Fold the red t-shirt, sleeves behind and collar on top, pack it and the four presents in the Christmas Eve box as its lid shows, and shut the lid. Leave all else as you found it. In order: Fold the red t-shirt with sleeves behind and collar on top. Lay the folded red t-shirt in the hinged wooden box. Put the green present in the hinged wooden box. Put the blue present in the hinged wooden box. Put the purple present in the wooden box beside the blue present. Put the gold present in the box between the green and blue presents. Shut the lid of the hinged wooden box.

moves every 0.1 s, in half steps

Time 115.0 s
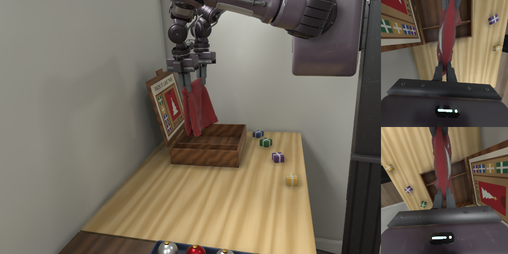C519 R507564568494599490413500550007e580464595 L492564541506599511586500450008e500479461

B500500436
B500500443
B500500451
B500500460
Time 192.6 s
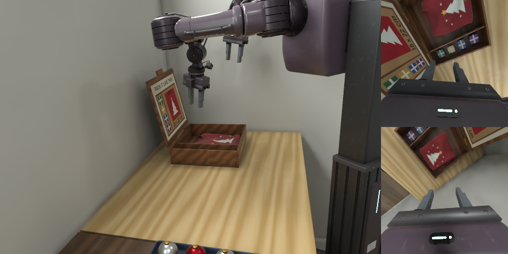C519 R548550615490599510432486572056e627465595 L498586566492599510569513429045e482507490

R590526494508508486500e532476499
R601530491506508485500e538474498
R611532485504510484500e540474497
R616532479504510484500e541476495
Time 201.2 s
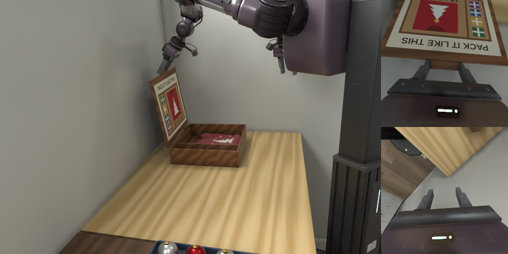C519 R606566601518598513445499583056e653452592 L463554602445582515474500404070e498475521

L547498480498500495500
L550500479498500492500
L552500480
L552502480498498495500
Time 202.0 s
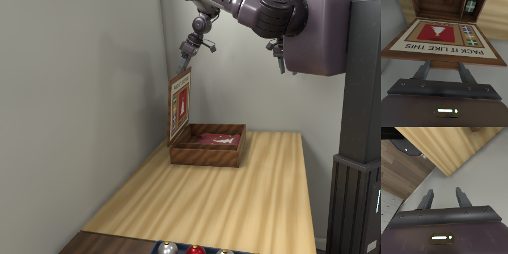C519 R606566601518598513445499583056e653452592 L485554596451586513474500404070e500470520

L551508482498500495500e513488509
L549508481499500493500e513486509
L549510481498500492500e515486510
L549512481e514490512
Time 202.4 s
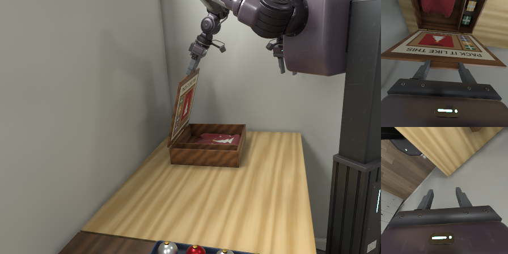C519 R606566601518598513445499583056e653452592 L496556593455588512474500403070e502467521

L551512482498500495500e516490513
L548514483498500492500e518488512
L548516483498500492500e514494512
L548518483498500495500
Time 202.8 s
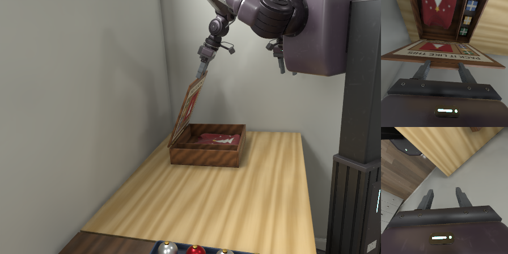C519 R606566601518598513445499583056e653452592 L506560590459591511474500403070e506464523

L548520483498500495500
L548520483498500492500
L545520484498500492500
L536518488498500492500
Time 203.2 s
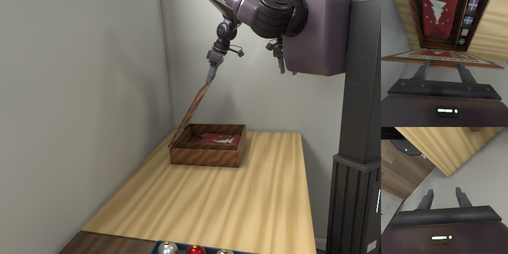C519 R606566601518598513445499583056e653452592 L516565587463593510474500403070e506467526

L526512489
L515504492
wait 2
L502496496
hold
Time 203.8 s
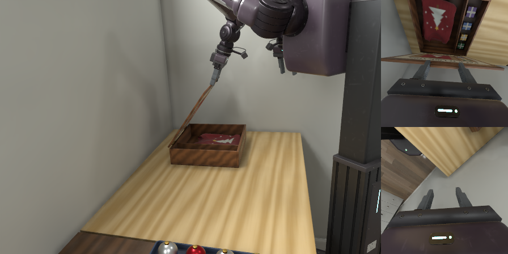C519 R606566601518598513445499583056e653452592 L520568586465593509474500403070e506468527

L510502494499500497500
L518508492
L528514490498500495500
L535522490498500492500
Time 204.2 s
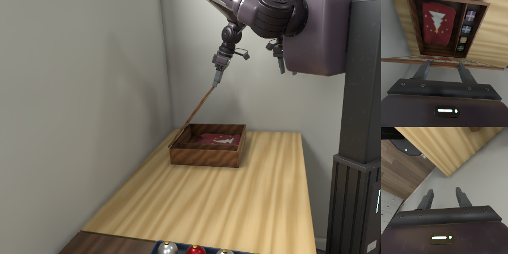C519 R606566601518598513445499583056e653452592 L523570585467594509474500404070e506469528

L539526487498500492500
L536528488498500495500
L536528488498500495500
L535530490498500492500e506514515
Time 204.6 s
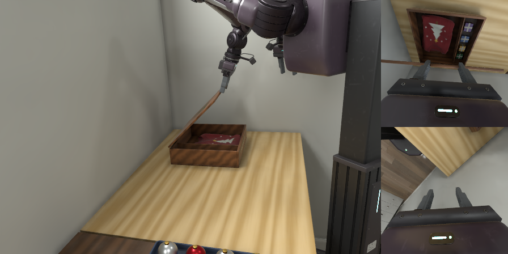C519 R606566600518598513445499583056e653452592 L530577583472596508474500404070e507473531

L533532489498500492500
L533532490498500495500
L531534489498500495500
L530534491498500492500
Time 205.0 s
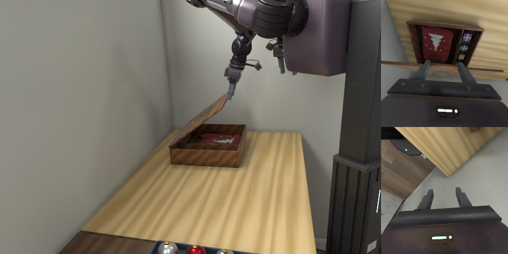C519 R606566600518598513445499583056e653452592 L537585581476597506474500404070e509477535

L528534490498500492500
L528534490498500495500
L527536492498500495500
L525538491498500492500
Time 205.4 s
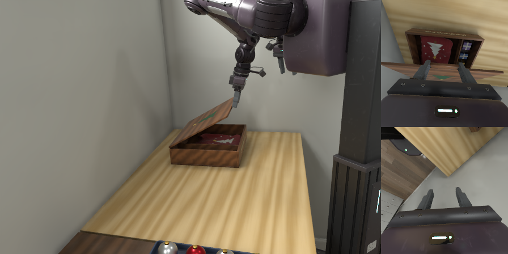C519 R606566601518598513445499583056e653452592 L543594580481598505474500404070e510483538

L523538492
L523540492498500495500
L523540492498500495500e510528515
L520540493498500495500e508522511
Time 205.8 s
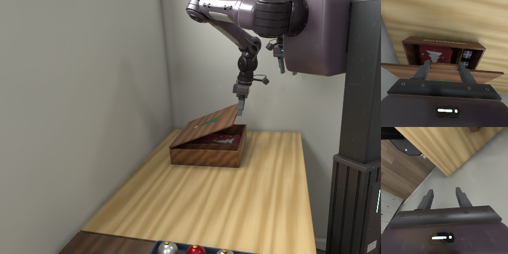C519 R606566600518598513445499583056e653452592 L547603578485599504474500404070e511490541

L520540493498500495500
L517542493498500495500
L517542493498500495500e498546504
L515542494498500495500e492554498
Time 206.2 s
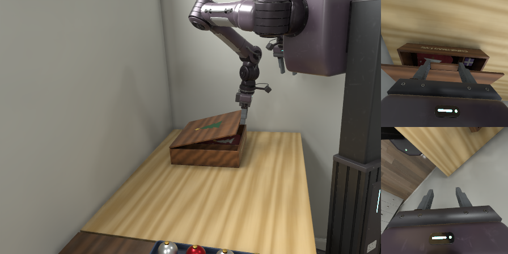C519 R606566600518598513445499583056e653452592 L551613578488599503474500404070e512497542

L513542493498500495500
L512542495
L509538496499500497500e501542498
L507532495e497542494
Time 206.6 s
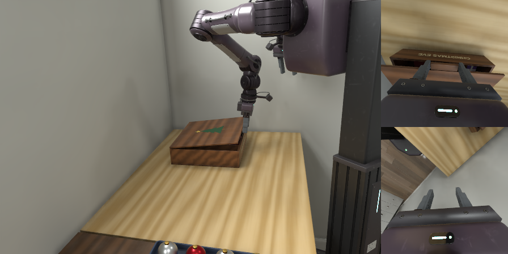C519 R606566600518598513445499583056e653452592 L553623577490599503474500404070e512507542

L506526497499500497500e498532495
L505522496499500497500
L505516496
L504510497
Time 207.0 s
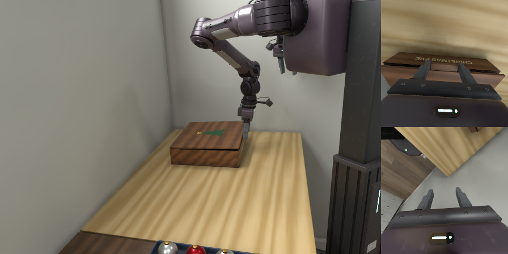C519 R606566600518598513445499583056e653452592 L553628577491600502474500404070e512512542

L504504497
hold
hold
hold
L504498497
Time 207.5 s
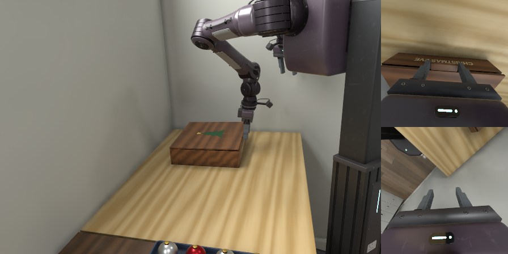C519 R606566600518598513445499583056e653452592 L553629577491600502474500404070e513513542

L504502497
L504506497
L504506497
L504504497
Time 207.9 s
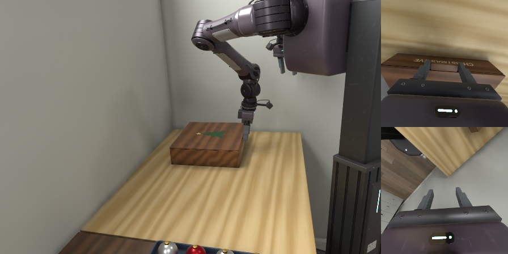C519 R606566600518598513445499583056e653452592 L553630577491600502474500404070e513514542

L501498498500500500500
hold
hold
hold
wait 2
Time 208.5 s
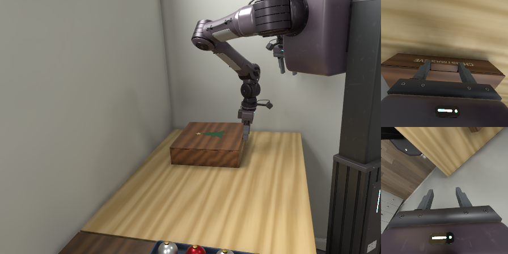C519 R606566600518598513445499583056e653452592 L553630577491600502474500404070e513514542

L504498497
L504500497499500497500
L504502497
L504504497
L504506497500500500500
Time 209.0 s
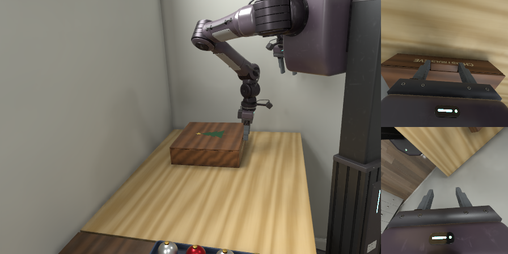C519 R606566600518598513445499583056e653452592 L553630577492600502474500404070e513514542

L504508497
L501498498
L501498498
hold
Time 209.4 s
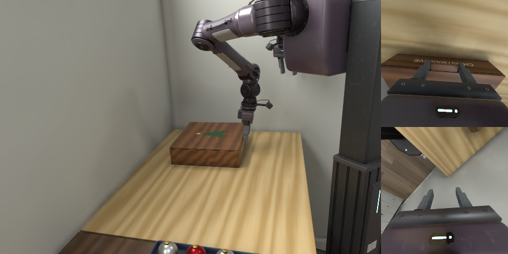C519 R606566601518598513445499583056e653452592 L553631577492600502474500404070e513514542

hold
hold
hold
L502498496500500500520
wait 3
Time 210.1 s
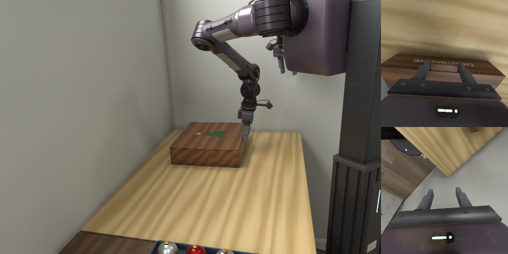C519 R606566601518598513445499583056e653452592 L553631577492600502474500404072e513514542

hold
L501498498
hold
hold
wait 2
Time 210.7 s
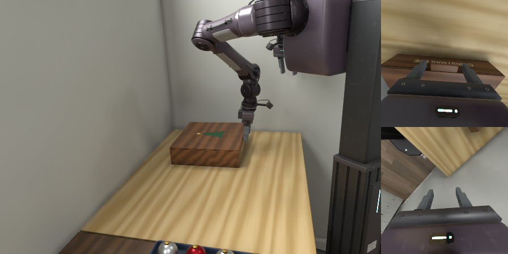C519 R606566600518598513445499583056e653452592 L554631577492600502474500404090e513514542

hold
hold
L499498497
hold
L499500497
L499500497
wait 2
L501490498
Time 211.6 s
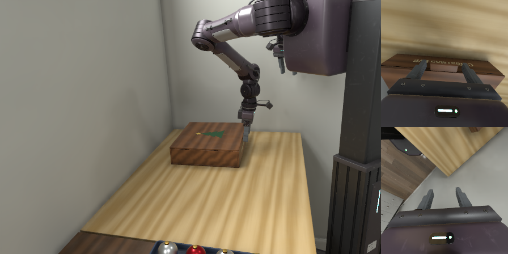C519 R606566600518598513445499583056e653452592 L553631577492600502474500404090e513514542

L503478499
L504466497
L505458496
L498448487501490498500
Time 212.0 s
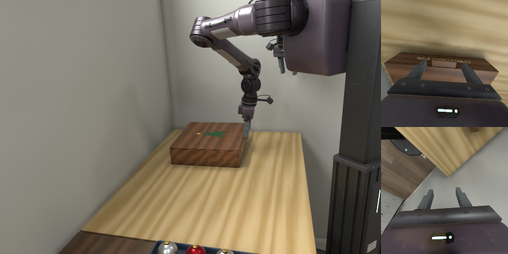C519 R606566601518598513445499583056e653452592 L554624576492600502474500404090e511510541

L492442477502482496500
L482446465501478498500
L478454456501478498500
L476468455502478496500e464478462
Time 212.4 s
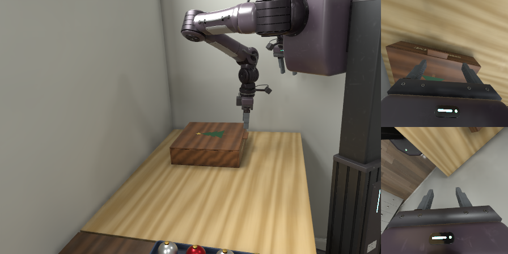C519 R606566600518598513445499583056e653452592 L551612570493600502489502401090e503504534

L475482457502476496500
L474488459502476496500
L474490461502476496500
L474494461503476495500
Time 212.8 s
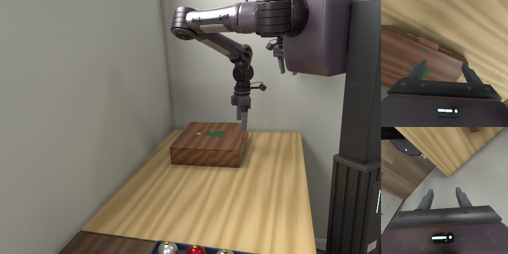C519 R606566600518598513445499583056e653452592 L545609561496600503508504400090e494502524

L471494461503476495500
L469494461502476496500
L468494462504476497500
L466494461503476495500
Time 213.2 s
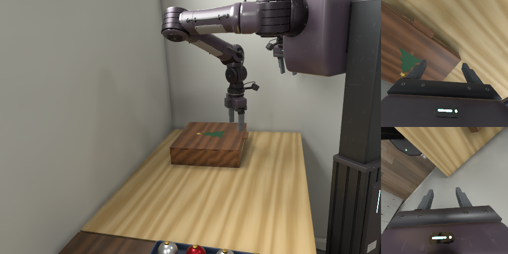C519 R606566600518598513445499583056e653452592 L538608553498600505526506404090e487502511

L465494463503476495500
L463496464503476495500e480492432
L463496464502476496500
L463496464504476497500
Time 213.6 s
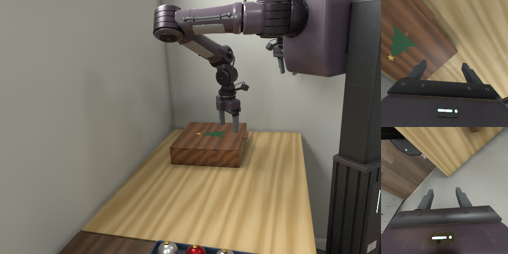C519 R606566600518598513445499583056e653452592 L529607545501600507544506410090e483501494

L461496463505476496500
L458496464503476495500e498514408
L456498463502476496500
L454500464502476496500
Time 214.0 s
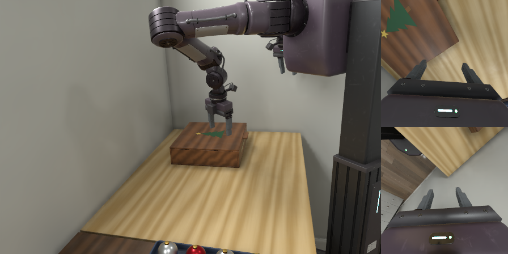C519 R606566600518598513445499583056e653452592 L519607537503599510560506421090e482503474

L455498466502476496500
L460498469504480497500
L466498475504484497500
L474498481501488498500
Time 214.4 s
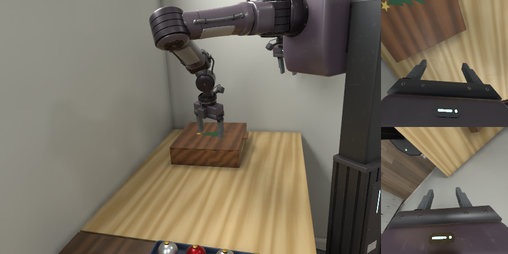C519 R606566600518598513445499583056e653452592 L510607530504599513572506431090e486504458

L483498486501490498500
L493498492
L499500497
hold
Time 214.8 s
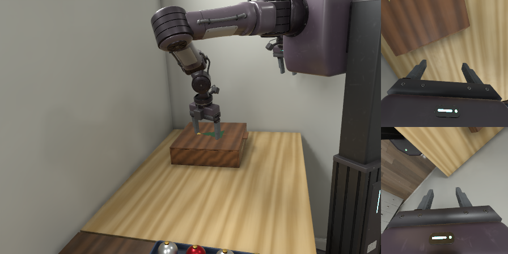C519 R606566600518598513445499583056e653452592 L507607528504599514575506435090e487504454

L503498499
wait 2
L504498500
hold
L504498500
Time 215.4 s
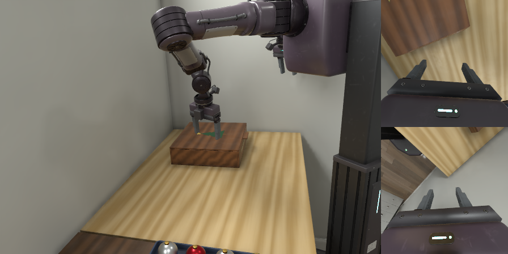C519 R606566600518598513445499583056e653452592 L507607528504599514575506435090e487504455

hold
hold
L503498499
hold
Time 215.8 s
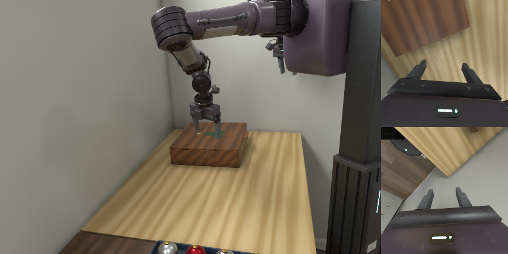C519 R606566600518598513445499583056e653452592 L507607528504599514575506434090e487504455

hold
hold
hold
hold
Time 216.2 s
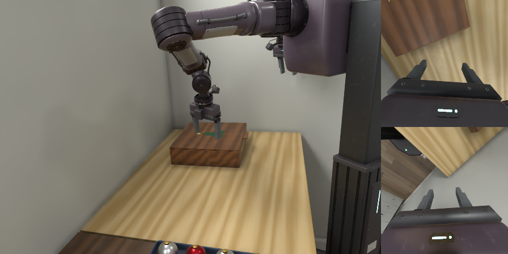C519 R606566600518598513445499583056e653452592 L507606528504599514575506434090e487504455

done
